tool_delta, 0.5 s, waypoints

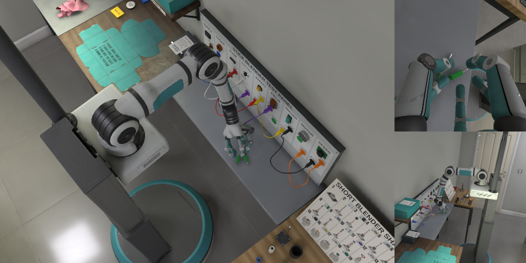R 76 1629 718, 19 73 -65, -98 20 -6, 44, tips 0 -30 147, 29 -10 147, 18 25 147, -17 24 147, -28 -9 147. Base. Camera 1692, -6 89 45, 100 7 0

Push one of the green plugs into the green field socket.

R493467500497490501500t500500500i501500500m500501500r500500500l500500500 B500500500
